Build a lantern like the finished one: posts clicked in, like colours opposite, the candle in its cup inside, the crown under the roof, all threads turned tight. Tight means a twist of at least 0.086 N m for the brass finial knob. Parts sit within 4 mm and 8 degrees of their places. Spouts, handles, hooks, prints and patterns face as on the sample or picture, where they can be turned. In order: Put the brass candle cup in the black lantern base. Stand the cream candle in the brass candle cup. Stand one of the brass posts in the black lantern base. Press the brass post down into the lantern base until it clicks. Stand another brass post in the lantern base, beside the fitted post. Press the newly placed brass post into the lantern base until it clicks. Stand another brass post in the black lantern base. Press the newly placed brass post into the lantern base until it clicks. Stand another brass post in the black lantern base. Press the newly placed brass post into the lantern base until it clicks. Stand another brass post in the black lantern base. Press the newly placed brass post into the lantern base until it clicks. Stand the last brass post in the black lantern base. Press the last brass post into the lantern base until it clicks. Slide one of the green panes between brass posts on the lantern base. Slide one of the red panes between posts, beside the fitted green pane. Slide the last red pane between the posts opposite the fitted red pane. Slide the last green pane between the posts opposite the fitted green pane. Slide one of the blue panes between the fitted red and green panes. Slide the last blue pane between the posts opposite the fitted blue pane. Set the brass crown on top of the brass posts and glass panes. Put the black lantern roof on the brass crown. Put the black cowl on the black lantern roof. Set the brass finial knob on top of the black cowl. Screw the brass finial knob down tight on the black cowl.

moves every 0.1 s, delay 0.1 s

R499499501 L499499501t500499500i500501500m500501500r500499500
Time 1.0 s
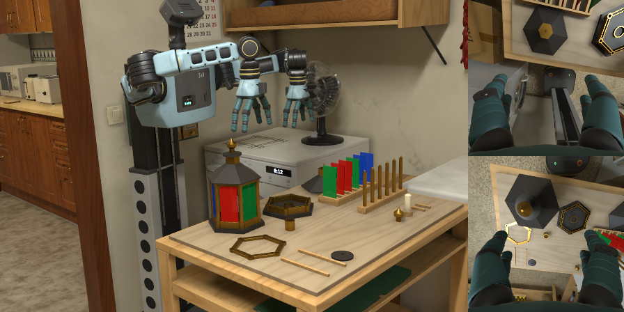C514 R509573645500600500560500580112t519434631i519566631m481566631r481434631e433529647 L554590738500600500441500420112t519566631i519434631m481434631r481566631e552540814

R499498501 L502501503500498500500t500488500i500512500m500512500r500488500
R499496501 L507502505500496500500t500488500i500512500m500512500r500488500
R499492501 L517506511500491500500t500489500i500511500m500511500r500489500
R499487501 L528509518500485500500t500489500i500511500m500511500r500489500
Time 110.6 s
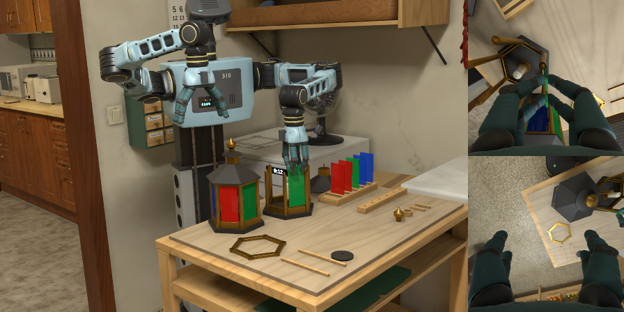C514 R473560619500600500591500542112t519434631i519566631m481566631r481434631e410525658 L541611654500600500528499404000t519507631i519493631m481494631r481509630e579549721

L500502503
L500504501501500500500
L500506501
L499507501
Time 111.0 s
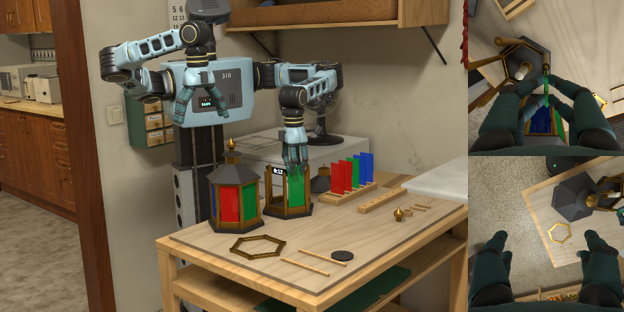C514 R473560619500600500591500542112t519434631i519566631m481566631r481434631e410525658 L541612655500600500527500404000t519507631i519493631m481494631r481509630e578549721

L500507502
L500507502
L500507502
L500506501
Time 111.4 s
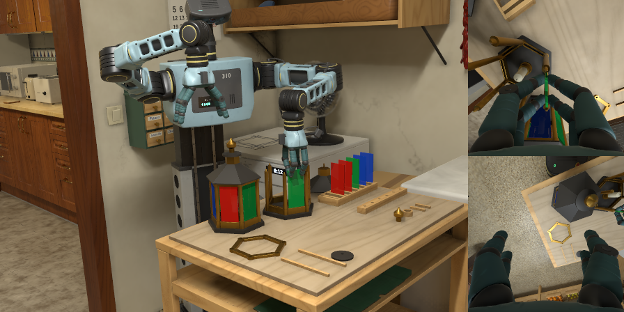C514 R473560619500600500591500542112t519434631i519566631m481566631r481434631e410525658 L541614655500600501527500404000t519507631i519493631m481494631r481509630e578550721

L500506501
L500505501
L500504501
hold
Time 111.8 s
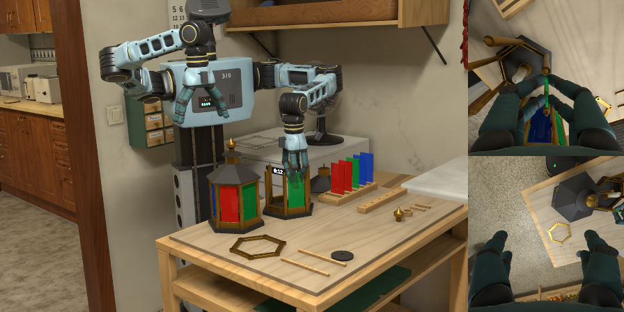C514 R473560619500600500591500542112t519434631i519566631m481566631r481434631e410525658 L541617655500600501527500404000t519507631i519493631m481494631r481509630e578551721

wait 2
Lt500494498i500510496m500509496r500491496
Lt500499500i500501500m500501500r500499500
Lt500502500i500498500m500498500r500502500
Lt500504500i500496500m500496500r500504500
Lt500509499i500491499m500490499r500509499
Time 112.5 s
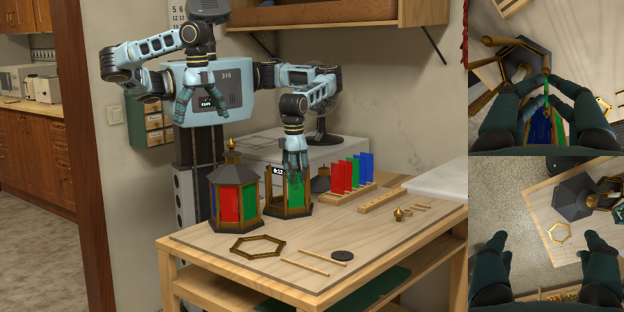C514 R473560619500600500591500542112t519434631i519566631m481566631r481434631e410525658 L541617655500600501527500404003t519510631i519490631m481491631r481511631e578551721

Lt500508500m500490500r500509500
Lt500505500i500494500m500493500r500504500
Li500498500m500497500
hold
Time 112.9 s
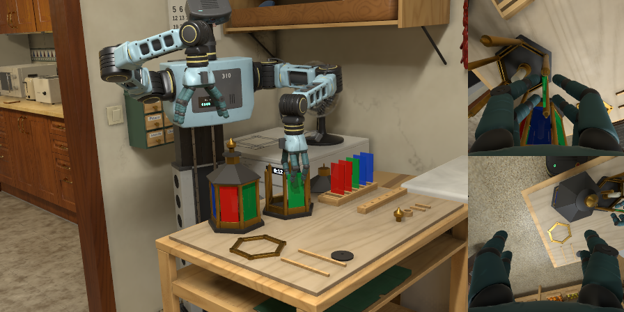C514 R473560619500600500591500542112t519434631i519566631m481566631r481434631e410525658 L541617655500600501527500404018t519517631i519483631m481483631r481518631e578551721

L500498502
L500493502
L501485502
L508473507499506500500
L519461517499515500500
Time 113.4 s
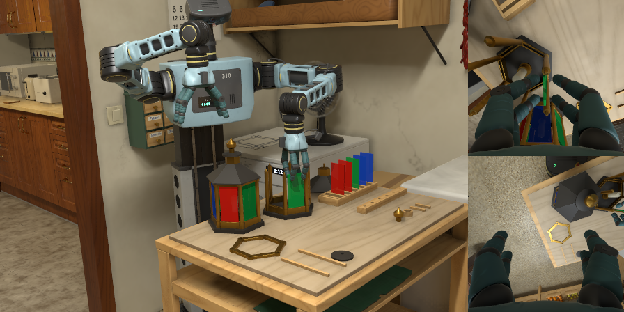C514 R473560619500600500591500542112t519434631i519566631m481566631r481434631e410525658 L541614655500600500527500404018t519517631i519483631m481482631r481517631e579550721

L535463531499528500500
L551477544499540500500
L563493553500548500500
L568504558500552500500e536502569
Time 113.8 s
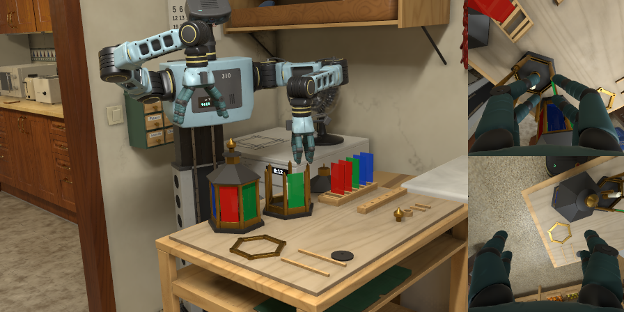C514 R473560619500600500591500542112t519434631i519566631m481566631r481434631e410525658 L550604663500600499502499400018t519517631i519483631m481482631r481517631e587546731

L567509557500551500500
L562511554500549500500
L549514544500539500500
L532519529501526500500
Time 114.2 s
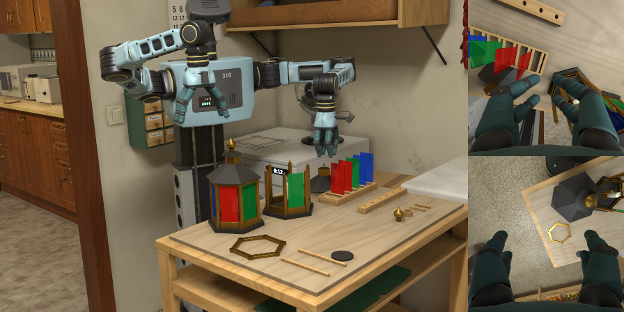C514 R474560619500600500591500542112t519434631i519566631m481566631r481434631e410524658 L571606681499600497447497415018t519517631i519483631m481482631r481517631e597547755

L516518515501514500500
L506513506
hold
hold
